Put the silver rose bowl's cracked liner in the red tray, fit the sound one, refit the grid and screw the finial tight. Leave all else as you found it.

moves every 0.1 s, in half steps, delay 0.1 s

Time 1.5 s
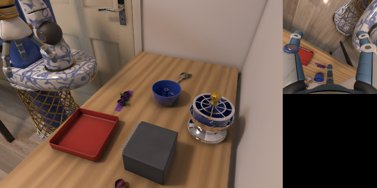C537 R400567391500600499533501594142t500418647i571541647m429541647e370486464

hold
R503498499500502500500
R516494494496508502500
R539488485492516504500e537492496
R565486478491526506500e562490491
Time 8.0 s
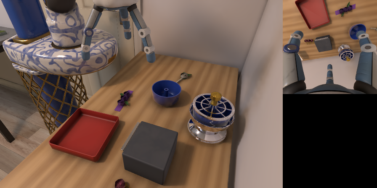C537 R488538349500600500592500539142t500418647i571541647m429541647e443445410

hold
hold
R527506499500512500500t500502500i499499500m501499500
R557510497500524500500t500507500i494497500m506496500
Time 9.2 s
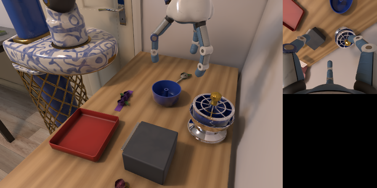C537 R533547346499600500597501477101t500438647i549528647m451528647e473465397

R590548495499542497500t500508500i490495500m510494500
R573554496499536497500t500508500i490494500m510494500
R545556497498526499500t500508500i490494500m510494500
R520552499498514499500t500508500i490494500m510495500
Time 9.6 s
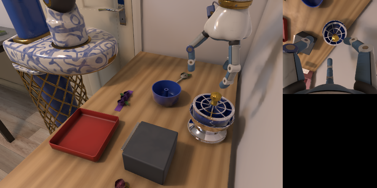C537 R548558346499600501588501453077t500448647i538522647m462522647e485479394

R504534498499506497500t500508500i495497500m505497500
R499516497499504497500t500511500i496498500m504498500
Rt500512500
Rt500510498i485491495m515491495
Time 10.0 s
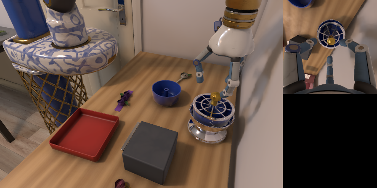C537 R549563346500600500586500449062t500457647i532519647m468519647e486481393

Rt500502499i499499499m501499499
Rt500501500
hold
Ri504502501
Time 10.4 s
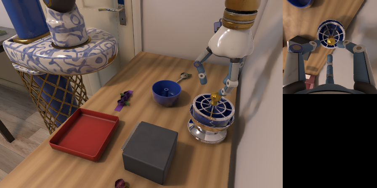C537 R549563346500600500586500449053t500463646i529516646m471516646e486481393

hold
hold
R505512503500486500500t500505500i496498501m503498501
R508526506500472500500i496498500
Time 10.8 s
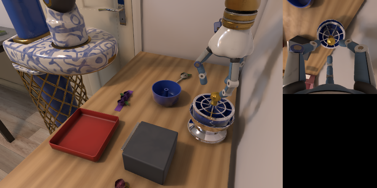C537 R549564346500600500588500452054t500465647i531517647m470517646e486481393

R507534504500468500500t500505500i496498500m504498500
R503532502500472500500t500505500i495497500m505498500
R501530503500482500500t500505500i495497500m505497500
R500528500t500505500
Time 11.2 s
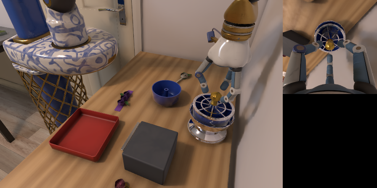C537 R550571346500600500596500470042t500472647i525514647m475515647e487484392

R500518500t500505500i495497500m505497500
Rt500505500i495497500m505497500
Rt500505500i495497500m505497500
Rt500505500i495497500m505497500
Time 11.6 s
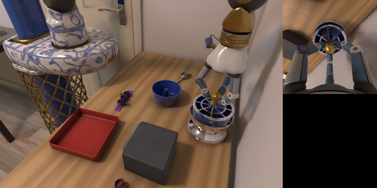C537 R550573346500600500596500471029t500478647i520511647m480511647e488485392

Rt500505500i495497500m505497500
Rt500500499i495497500m505497500
Rt500502499i498499499m502499499
Rt500510496i488493494m512494494
Rt500519492i479488487m521488487
Rt500523488i473485481m526485482
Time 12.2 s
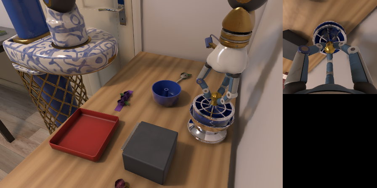C537 R550573346500600500596500471021t500481646i516509646m484509646e488485392

Ri474485482
R500502500
R500504500
R500506500t500521489
R500506500500498500500
R500506500500490500500
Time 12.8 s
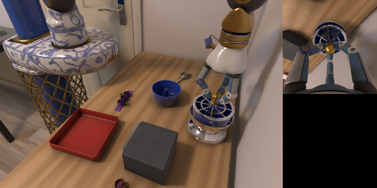C537 R550573347500600500596500471021t500481646i516509646m484509646e488485392

R500506500500478500500
R500506500500472500500
R500506500500470500500i476483483
R501506498500470500500
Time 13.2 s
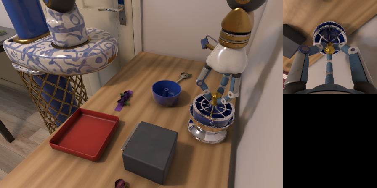C537 R550573347500600500599500488021t500481646i513511646m482507646e487485391

R499506497500470500500i479481484m528488483
R499506497502470501500
R501506496502470501500i481480485m530490483
R499506497500470500500
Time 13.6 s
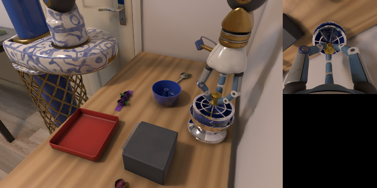C537 R550573347499600500600501508021t500481646i513512646m481506646e487485390

R499506497501468498500i482479484m530491482
R499506497501468498500
R499506497500470500500
R500506500500468500500i478480483m527487483
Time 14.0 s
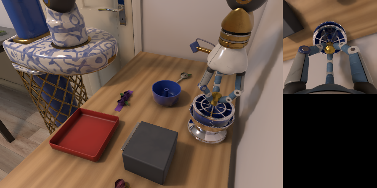C537 R550573346500600500596500529021t500481646i517509646m486511645e486485389

R502506501502466501500i475482483m524485484
R499506502502460501500
R499506502500456500500
R499506502501448498500
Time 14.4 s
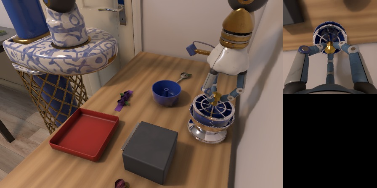C537 R550573346500600500584500554021t500481646i518508646m486511645e485485388

R499506502501440498500
R499506502500428500500i475484483m523485484
R499504502500418500500
R501504503502410501500
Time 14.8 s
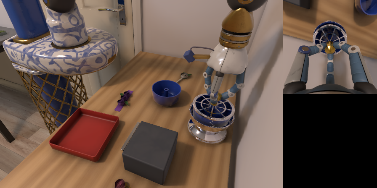C537 R550573346500600499548501588021t500481646i517508646m486510645e484486386

R499504502503408499500i474484483m523484484
R499502502501406498500
R499502502501408498500
R499500502500408500500
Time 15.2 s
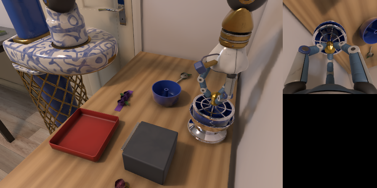C537 R550573347500600500484500599021t500481646i517509646m485510646e481486383

R499500502500412500500
R499500502501442498500
Rm522483484
hold
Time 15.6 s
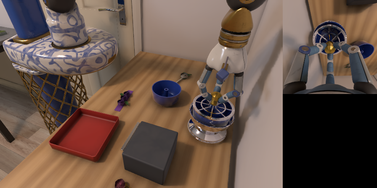C537 R550573347500600500445501584021t500481646i517509646m485510646e480487381

R502500501
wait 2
R500498500t500516492i480488488m517487489
R500498500502508501500t500506498i493496497m506495497
R500498500502544501500t500499500i501500500m499500500
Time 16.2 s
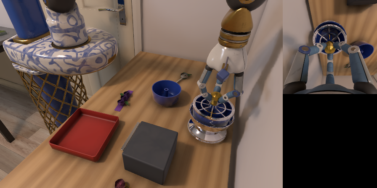C537 R550573347500600500447500585022t500480646i517509646m485510646e480487381

R500498500499584502500t500499500i501501500m499501500
R500498500499604502500t500498500i501501500m498501500
R500498500499608502500t500498499i501501499
R498500499500610500500t500496500i504503500m495502500
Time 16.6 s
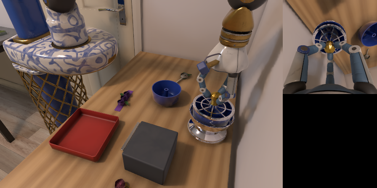C537 R550573347500600500512500599027t500477647i520510647m483511646e482486384

R500500500500610500500t500496500m495502500
R498500499499610502500i503503500
R500500500499610502500m497501500
R500500500500610500500i500501500
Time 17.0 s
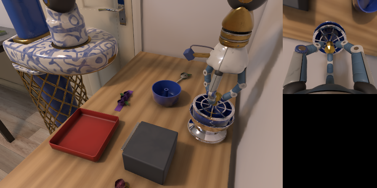C537 R550573347500600500585500553036t500474647i523513646m478513646e485485387

R498500499500608500500
R498498499499608502500
R500498500499608502500
R500500500500610500500
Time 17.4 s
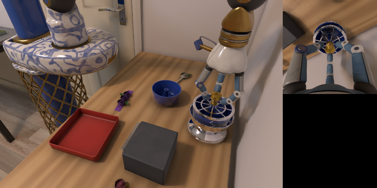C537 R550573347500600500599500487037t500474647i523513647m478513646e487485391

R500500500500610500500
R499500497499608502500
R500500500499608502500
R500500500500608500500
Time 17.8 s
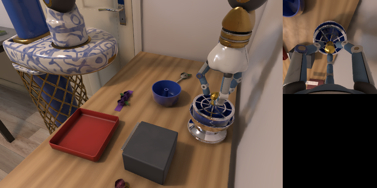C537 R550573347500600500560500420037t500474647i523513647m478513646e490485394

R498498499500610500500
R498500499499610502500
R500500500499602502500
R502500501498564499500
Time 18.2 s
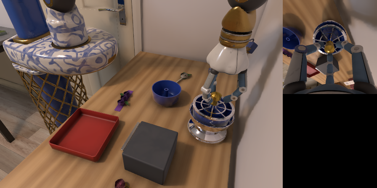C537 R550573347499600500487500401037t500474647i523513647m478513646e492486398

hold
hold
hold
Rt500503500i498499500m502499500
R500502500t500508500i493496500m506496500
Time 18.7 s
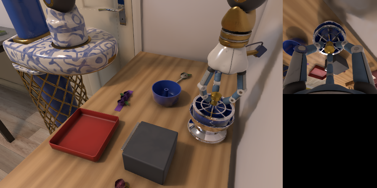C537 R550573347500600500477500403036t500474647i523513647m478513646e492486398

Rt500512500i490494500m509494500
R500500500500494500500t500504500i497498500m503498500
R498498499500456500500t500504497i494497496m506496496
R498500499500416500500t500512493i485491490m516491490
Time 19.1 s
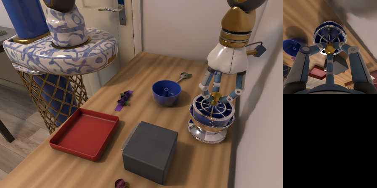C537 R550573347500600500489500401025t500479647i517510647m482510647e492486398

R498500499500396500500t500520489i477486484m524487484
R500498500500392500500
R500498500502390501500t500519490
R500496500503392499500
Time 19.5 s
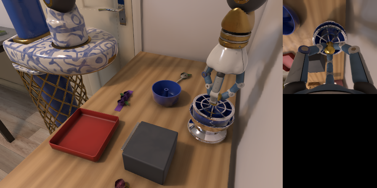C537 R550573347500600500561500421022t500481646i516509645m483509645e489485394

R498496499501390498500
R500496500501390498500
R500496500500390500500
R500498500500390500500
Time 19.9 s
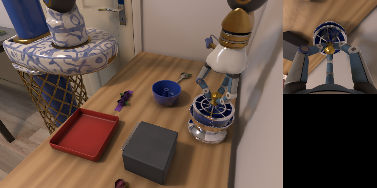C537 R550573347500600500599500488022t500481646i516509645m484509645e487485390

R500498500501390498500
R500496500501390498500
R500496500501392498500
R500498500500392500500
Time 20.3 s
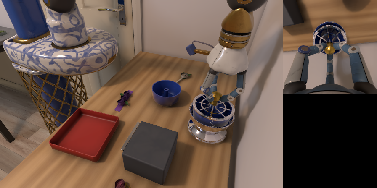C537 R550573347500600500578500562022t500481645i516509645m484510645e484485387

R500498500500390500500
R502496501501390498500
R502496501501390498500
R502498501501392498500
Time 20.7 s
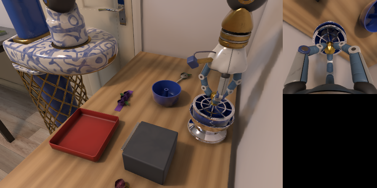C537 R550573346500600500511500599021t500481645i516509645m484510645e482486383

R502496501501392498500
R502496501501398498500
R502498501500434500500
R502496501500474500500
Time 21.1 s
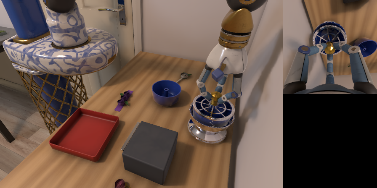C537 R550573346500600500447500585021t500481645i516509645m484510645e480487380

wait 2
Rt500514493i483490490m517489490
Rt500505498i494496497m506496497
Rt500499500i501500500m499500500
Rt500499500i501500500m499501500
R501496503t500498500i501501500m499501500
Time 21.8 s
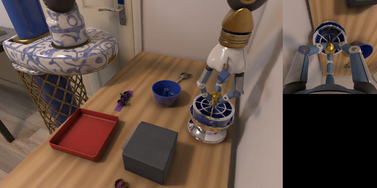C537 R550573346500600500445500584025t500480646i518510646m482511645e480487380

R501498503t500498500i501501500m498501500
Rt500497500
Ri501501499
Rt500499500
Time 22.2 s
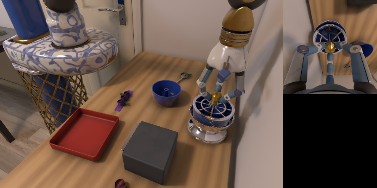C537 R550573347500600500445500584030t500477646i520511646m481512645e480487380

hold
R500500500500508500500
R500500500500544500500t500499500i501501501m498501500
R500500500500584500500t500498500i502501501
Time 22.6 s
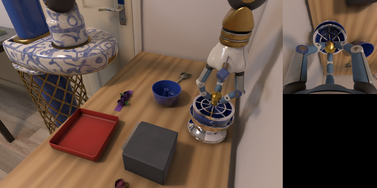C537 R550573346500600500456500590031t500476646i520512645m480512645e480487381

R500498500499604502500t500498501m497501501
R498498499499608502500t500498501
R500498500500610500500i501501501
R500500500500610500500
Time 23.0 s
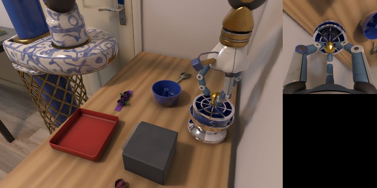C537 R550573347500600500541500591036t500474647i522513646m478513646e482486384

R498500499499608502500
R500500500499608502500
R500500500500610500500
R500498500500610500500
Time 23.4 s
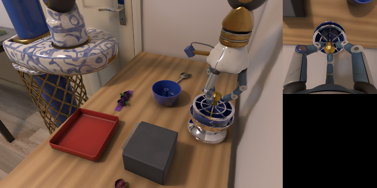C537 R550573347500600500590500544036t500474647i523514647m478513646e485485388

R498498499500608500500
R498498499499608502500
R500500500499608502500
R500500500500608500500
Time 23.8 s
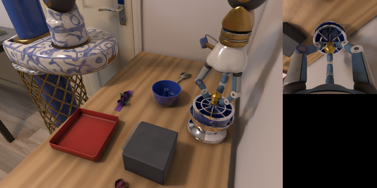C537 R550573347500600500591500459036t500474647i523514647m478513646e487485392

R500500500500610500500
R498500499500610500500
R498500499499608502500
R500498500499608502500
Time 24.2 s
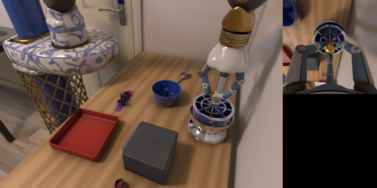C537 R550573347500600500543500410036t500474647i523514647m478513646e490485395

R500498500500608500500
R500500500500602500500
R498500499500566500500
hold
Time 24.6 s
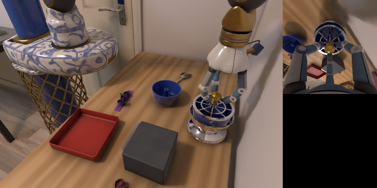C537 R550573347500600500478500402036t500474647i523514647m478513646e492486398

hold
R500500500
Rt500503500i497498500m502499500
Rt500509500i493495500m507496500
R500502500t500512500i490494500m510494500
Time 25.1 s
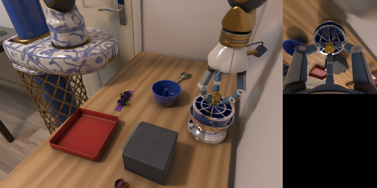C537 R550573347500600500477500403031t500477647i521512647m479512646e492486398

Rt500503499i496497499m504498499
R498500499499494502500t500508495i489494494m510494494
R498502499500456500500t500516490i481489486m520488486
R500500500500416500500t500518490i479488486m521488487
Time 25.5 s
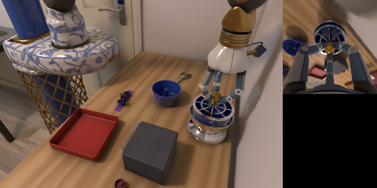C537 R550573347500600500489500401022t500480646i516510646m483509646e492486397

R500498500501396498500t500514493i484490490m517491490
R500498500501392498500t500516492i482488489m519490489
R500498500501390498500t500518491i480487487m521488487e492496490
R500498500500390500500t500519490i478486485m522487485
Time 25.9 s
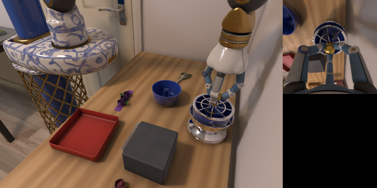C537 R550573347500600500568500427022t500481646i516509645m483509645e489485394

R500498500500390500500
R500498500501390498500m522487486
R500498500501390498500
R500498500501390498500
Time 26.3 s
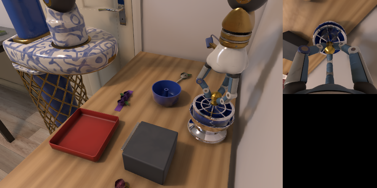C537 R550573347500600500599500488021t500481646i516509645m484509645e487485391

R500498500500390500500
R500498500500390500500
R500498500501392498500
R500498500501392498500
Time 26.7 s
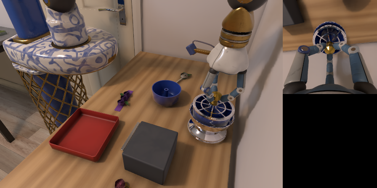C537 R550573347500600500578500562021t500481646i516509645m484509645e485485387

R500498500501390498500
R500498500500392500500
R500498500500390500500i479485485
R502498501501390498500
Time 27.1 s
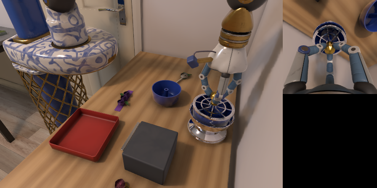C537 R550573346500600499511501599021t500481645i516509645m484509645e482486384

R502498501503392499500
R502498501501398498500
R502498501500434500500
R502498501500474500500
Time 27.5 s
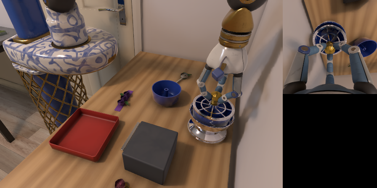C537 R550573346500600500447500585021t500481645i516509645m484509645e480487381

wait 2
Rt500514493i483488489m517489490
R502496501t500505498i494496497m506496497
Rt500499500i501500500m499500500
R502496501t500499500i501500500m499501500
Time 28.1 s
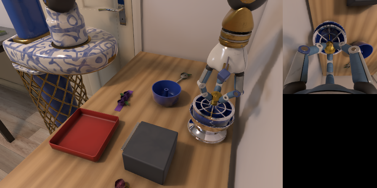C537 R550573346500600500445500583024t500480646i517510646m483510645e480487381

Rt500498500i501500500m499501500
Rt500498500i501501500m498501500
Rt500497500i501501499
Rt500498500i501501499
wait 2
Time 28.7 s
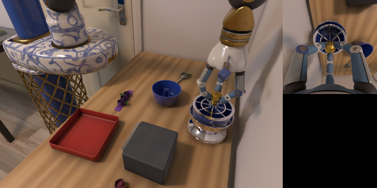C537 R550573347500600500445500584030t500476646i520512645m481512645e480487381

R500500500500508500500t500499500i501501500m498501500
R500500500500544500500i502501501m497501501
R498500499500584500500t500498501
R500498500500604500500i502501501m498501501
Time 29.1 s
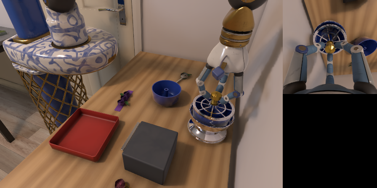C537 R550573346500600500474500596033t500475646i522513646m479512646e481486382

R500498500499608502500
R500500500499608502500t500499500
R499500502500608500500
R497500501500610500500
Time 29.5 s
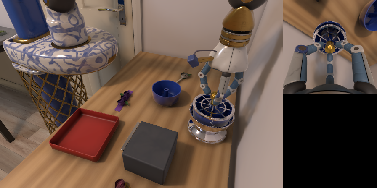C537 R550573347500600500549500587036t500474647i523513646m478513646e483485386

R498500499499610502500
R501498498499608502500
R500498500500610500500
R500498500500608500500
